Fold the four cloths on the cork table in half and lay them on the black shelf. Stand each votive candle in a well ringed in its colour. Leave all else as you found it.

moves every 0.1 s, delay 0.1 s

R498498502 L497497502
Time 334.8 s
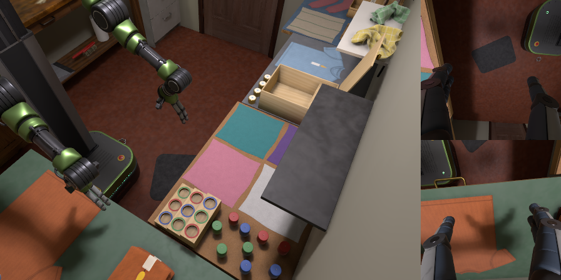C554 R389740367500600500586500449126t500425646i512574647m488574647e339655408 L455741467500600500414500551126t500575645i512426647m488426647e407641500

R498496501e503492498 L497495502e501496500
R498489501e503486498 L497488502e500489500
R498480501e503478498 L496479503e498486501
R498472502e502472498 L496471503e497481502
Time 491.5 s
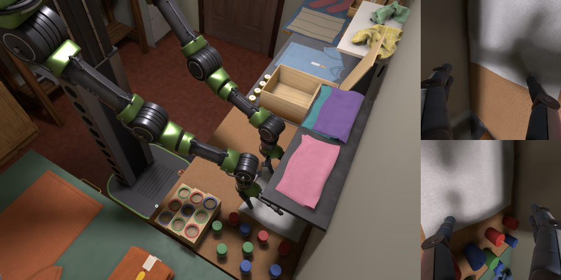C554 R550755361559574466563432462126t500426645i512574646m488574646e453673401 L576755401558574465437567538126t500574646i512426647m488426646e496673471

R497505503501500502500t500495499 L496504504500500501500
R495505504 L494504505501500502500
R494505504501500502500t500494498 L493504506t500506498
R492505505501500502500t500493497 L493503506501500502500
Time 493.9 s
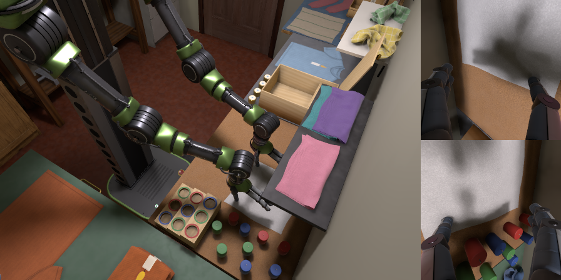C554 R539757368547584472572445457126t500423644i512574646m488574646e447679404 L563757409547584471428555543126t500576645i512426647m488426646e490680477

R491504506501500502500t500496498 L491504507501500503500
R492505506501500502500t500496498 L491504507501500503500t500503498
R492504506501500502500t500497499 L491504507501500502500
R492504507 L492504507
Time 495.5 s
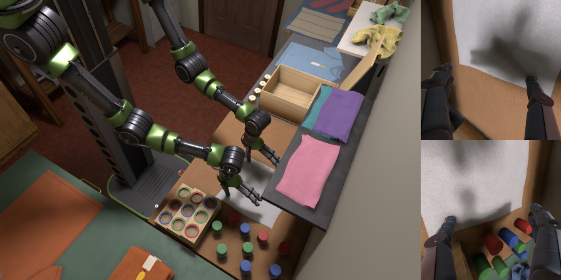C554 R529758373545586474574448456126t500427646i512574646m488574646e438686407 L554758414544586473427552544126t500573647i512426647m488426646e482687483

R490505507t500491495 L490504508t500510495
R489505507t500490495 L490504508t500510495
R489505507 L490504508t500509495
R489504507t500489495 L489504508
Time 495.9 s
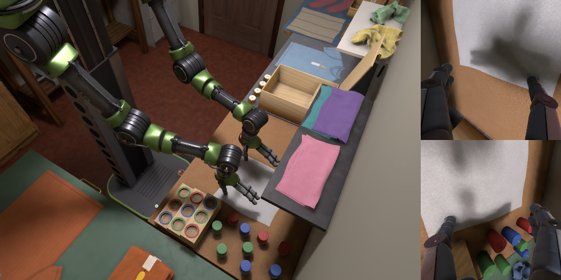C554 R527758375545586474574448456126t500426646i512574646m488574646e435688408 L551758416544586473426551544126t500575646i512426647m488426646e480689485

R489505507t500490495 L490504508
R490505507 L490504507
R491505507 L492504507t500506497
L494504505
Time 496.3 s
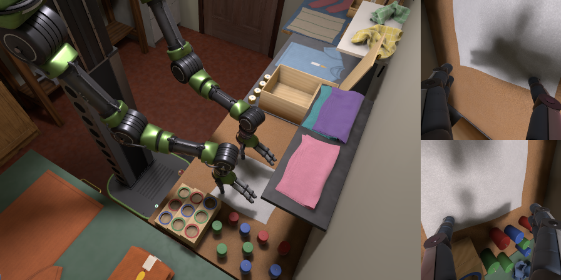C554 R525758376544586474574449456126t500425646i512574646m488574646e433690409 L549758417544586473426551544126t500577644i512426647m488426646e477691487

Lt500506498
Lt500506498
Rt500492496
Lt500505497
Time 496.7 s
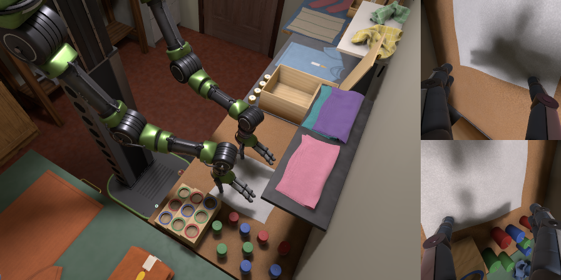C554 R524758377545586474574448456126t500424645i512574646m488574646e431690410 L548758418544586473426551544126t500576645i512426647m488426646e477691487

Rt500493496
R495505504 L495504504t500505497
R492505506 L493504506
R490504507 L491504507t500506498
R489504508 L490504508
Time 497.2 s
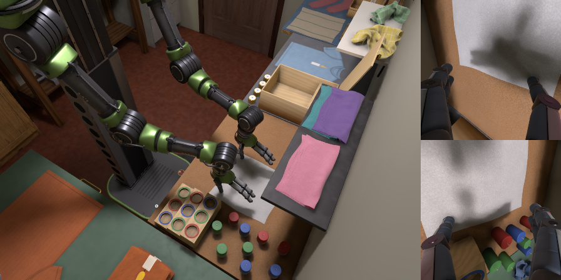C554 R523758377544586474574449456126t500425645i512574646m488574646e431690410 L547758418544586473426551544126t500575645i512426647m488426646e476691488

R489504507 L490504508
R490505507 L490504508
R490505507 L490504508
R490505508t500493497 L490504508
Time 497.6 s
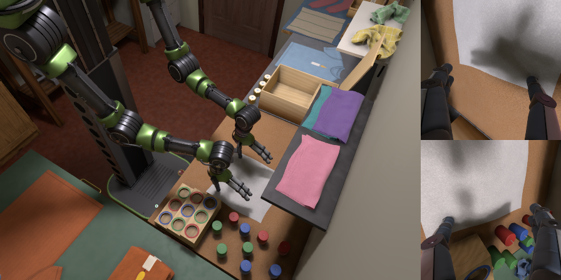C554 R520758379544586474574449456126t500424645i512574646m488574646e428692411 L545758420544586473426551544126t500574646i512426647m488426646e474693490

R489505508 L490504508t500508496
R489504508 L490504508
R489505508 L489504509
R489504508t500491496 L489504509
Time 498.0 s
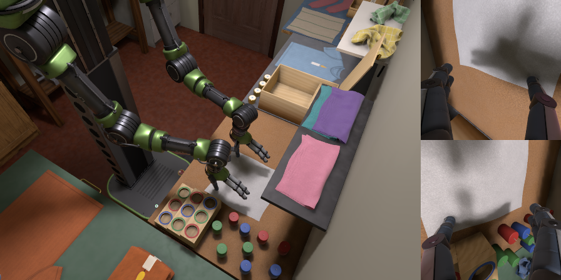C554 R518758380544586474574449456126t500426646i512574646m488574646e425693412 L542758421544586473426551544126t500575646i512426647m488426646e471694492

R489505508t500491496 L490504508
R489505508 L490504508t500507496
R489505507 L490504508
R489504507 L490504508
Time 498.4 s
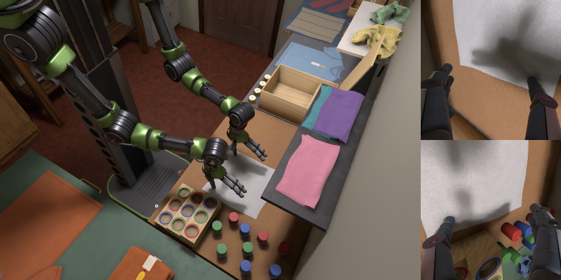C554 R515758382545586474574449456126t500426646i512574646m488574646e422694413 L540758423544586473426551544126t500575646i512426647m488426646e469695494

R489504507 L490504508
R489504507t500491496 L490504508
R489505508t500491496 L490504508
R489505508 L490504507
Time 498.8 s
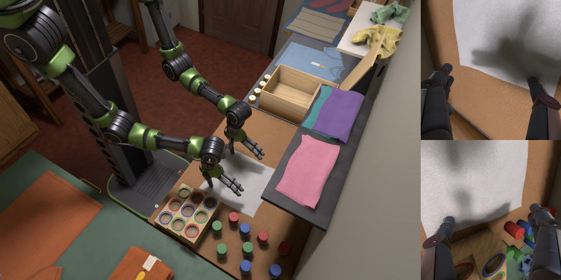C554 R513758383544586474574449456126t500425645i512574646m488574646e419696414 L537758424544586473426551544126t500576645i512426647m488426646e467696496

R489504508 L490504507t500506497
R489504508 L490504508
R489504507 L490504508
R489504507 L490504508t500507497
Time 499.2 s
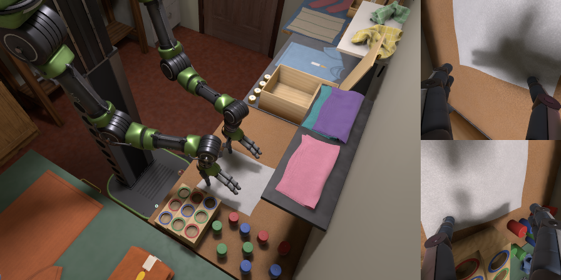C554 R510758385544586474574449456126t500424646i512574646m488574646e416697415 L534758426544586473426551544126t500575645i512426647m488426646e464697498

R489504507 L490504508
R490504508 L490504508
R490504508 L490504508
R490504507 L490504508
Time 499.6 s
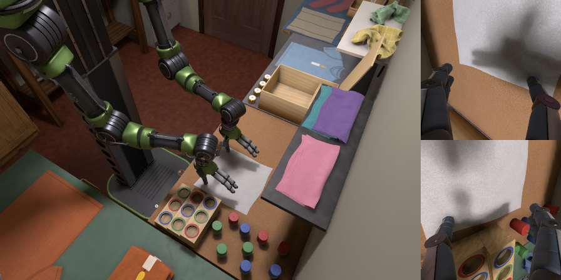C554 R507758387544586474574449456126t500424646i512574646m488574646e414697416 L532758427544586473426551544126t500575645i512426647m488426646e462698500

R490505507t500493496 L490504508
R490504507 L490504508t500507497
R489504507t500493496 L490504508
R489504507 L490504508
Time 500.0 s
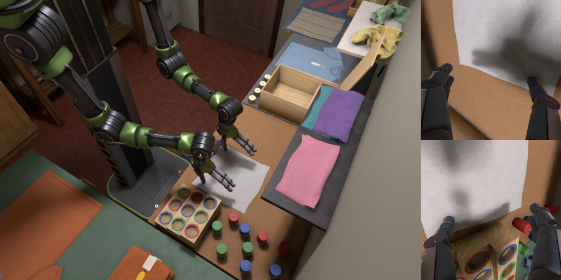C554 R505758388544586474574449456126t500425646i512574646m488574646e411698417 L529758429544586473426551544126t500575645i512426647m488426646e460699502

R489504507 L490504508
R490504507 L490504508
R490504507t500493497 L491504508
R490504507 L491504508
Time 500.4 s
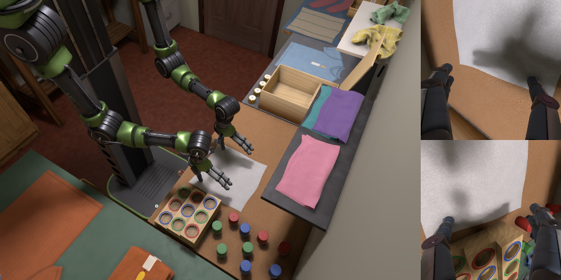C554 R502758390545586474574449456126t500424645i512574646m488574646e408699417 L526758431544586473426551544126t500575645i512426647m488426646e458699504

R490504507 L490504508
R490504507t500493497 L490504508t500507497
R490504507 L490504507
R489504508 L490504507
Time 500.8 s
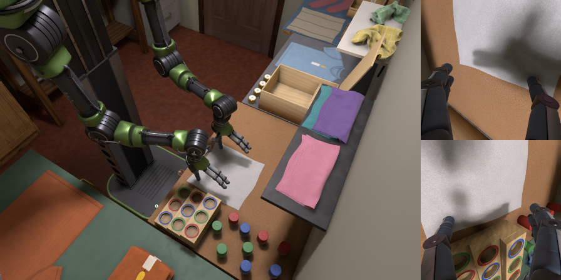C554 R500758391545586474574449456126t500425645i512574646m488574646e405699418 L524758432544586473426551544126t500575645i512426647m488426646e456700506

R489505508 L490504508t500507497
R490504507 L490504508
R490504507 L491504508
R490504507t500492496 L491504508
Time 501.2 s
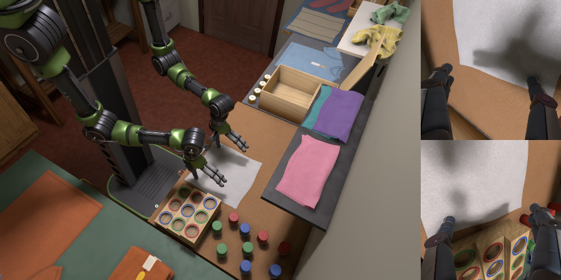C554 R497758393545586474574449456126t500426646i512574646m488574646e402700419 L521758434544586473426551544126t500575646i512426647m488426646e454700508

R490504507 L491504508
R490504507 L491504508
Rt500492496 L493504506
hold
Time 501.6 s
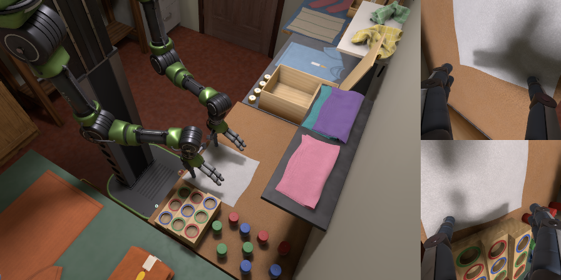C554 R494758395544586474574449456126t500425646i512574646m488574646e400700419 L519758435544586473426551544126t500575646i512426647m488426646e452700510

hold
L498504503
hold
hold
R497504502 L497504504
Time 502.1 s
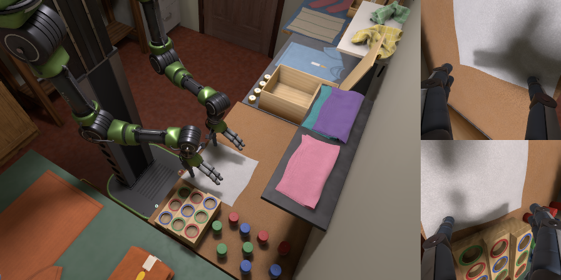C554 R493758395544586474574449456126t500424645i512574646m488574646e399700420 L518758436544586473427552544126t500575646i512426647m488426646e451700511

R495504504 L495504505
R493504505 L494504506
R492504506 L493504506
R492504506 L492504507
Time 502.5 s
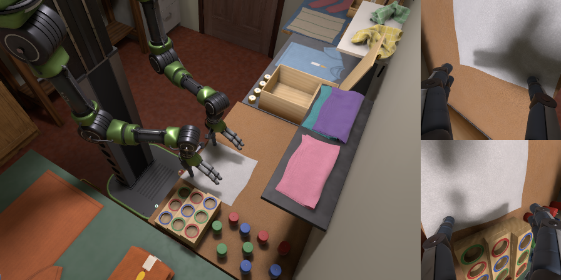C554 R492758396544586474574449456126t500425645i512574646m488574646e398700420 L517758436544586473427551544126t500575646i512426647m488426646e450700511

R492504506 L492504507t500506496
R492504506 L492504507
R492504506 L492504507
R492504505 L492504506
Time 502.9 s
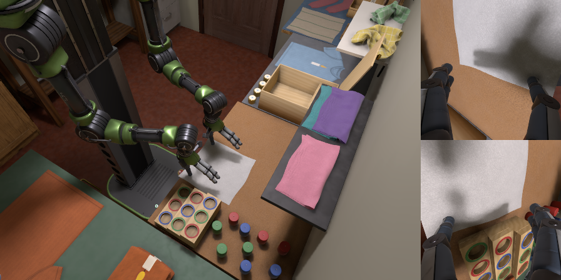C554 R490758397544586474574449456126t500425645i512574646m488574646e396700420 L515758438544586473426551544126t500575645i512426647m488426646e449701513

R492504505 L493504506
R492504505t500493496 L493504506
R492504506 L493504506
R492504506 L492504507
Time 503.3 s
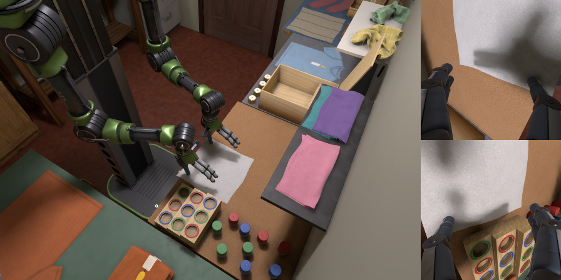C554 R488758398544586474574449456126t500425645i512574646m488574646e394701421 L513758439544586473427552544126t500575645i512426647m488426646e447701515

R492504506t500494497 L492504507
R493504505 L493504506t500507498
L496504505
hold
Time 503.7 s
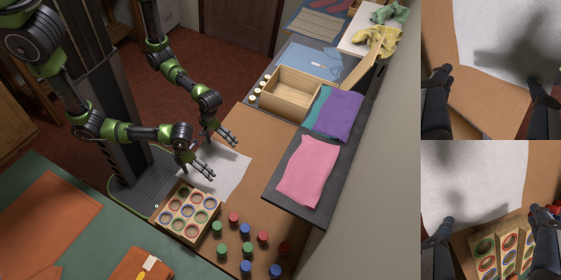C554 R486758399544586474574449456126t500425645i512574646m488574646e391701421 L511758440544586473427552544126t500574646i512426647m488426646e446701517

Rt500493498
Lt500509496
Lt500509495
Rt500500498i500495500m500495500 L499504503t500501497i500504500m500504500
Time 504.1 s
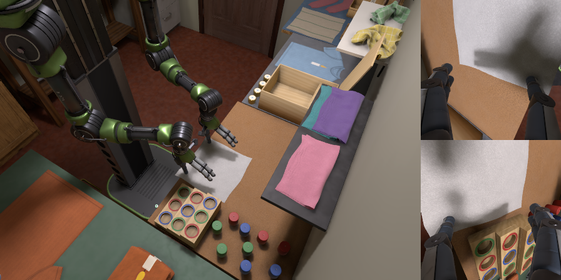C554 R486758399544586474574449456126t500425646i512574646m488574646e391701421 L510758440544586473427551544126t500574647i512426647m488426646e446701517

R498501502t500511499i500487500m500487500 L498501503t500491499i500512500m500512500
R498497501 L499496503t500490499m500512500
R499491500499500499500t500512500i500488500m500489500 L499489502500500499500t500488500i500510499m500511500
R499487500498500499500t500512500i500488500m500489500 L499486502499500498500t500488500i500510500m500511500
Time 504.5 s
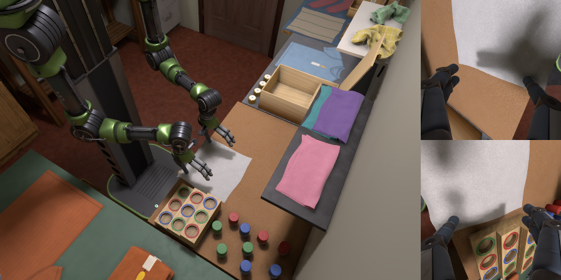C554 R485757400544586474574449456110t500435646i512562647m488562647e391701421 L510757441544586473426551544111t500565646i512437647m488437647e445701517

R497489502498501498500t500512500i500488500m500488500 L497488503499499497500t500488500i500511500m500511500
R495493504497500497500t500512500i500488500m500488500 L494493505498499497500t500488500i500512500m500511500
R489498508497500495500t500512500i500489500m500489500 L489498509497500496500t500488500i500511500m500511500
R482502512496500494500t500505500i500495500m500495500 L482502513497500495500t500498500i500501500m500501500
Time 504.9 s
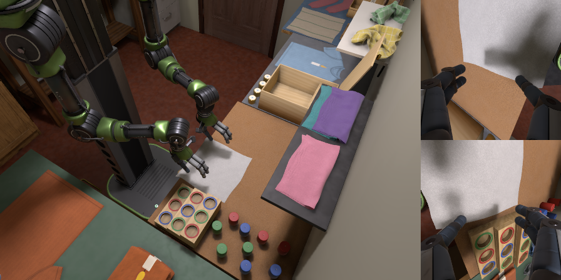C554 R484753400546584472572446457083t500449646i512549647m488549647e388701421 L508753441547584472428554543085t500551646i512450647m488450647e444701519

R475505517496500494500t500505500i500496500m500495500 L476505517496500494500t500489500i500508500m500509500
R471506519496500494500i500498500m500498500 L471506519496500493500t500499500i500500499m500501500
R470506519496500494500t500509500i500493500m500493500 L471507520496500494500t500489499i500509499m500509499
R472507518496500494500t500502500i500498500m500498500 L473508519496500494500t500501500i500502500m500501500
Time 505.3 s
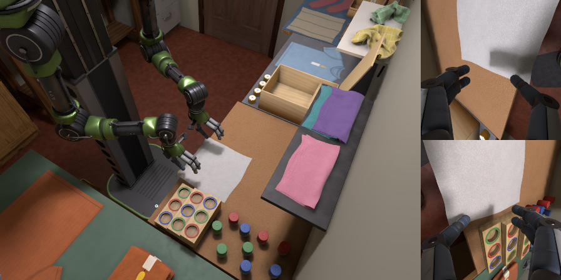C554 R476754404552579468568439459072t500455646i512544647m488544647e377700422 L500754446552580469432561541071t500544646i512455647m488456647e437699529

R477509516496500494500i500501500m500500499 L478509515496500494500t500501500m500501500
R483511512496500493500i500502500m500502500 L484511512496500493500
R488514509496500493500 L489514509495500493500
R491518507496500492500 L492518507495500493500
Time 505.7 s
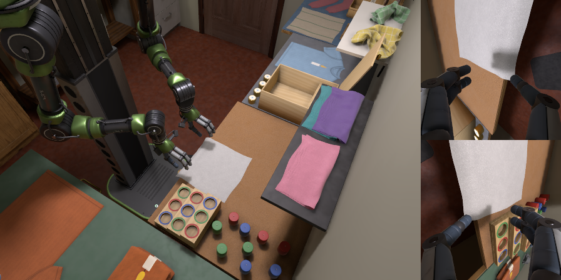C554 R468756409558574465563432462069t500457646i512543647m488542646e365697420 L493756451558574466437567538070t500544646i512457647m488457647e433696540

R493523506495500492500 L494523506495501492500
R494527505495500492500 L495527505495501492500
R496529505495499492500 L497529504495501492500
R498530504496499492500 L498530504495500492500
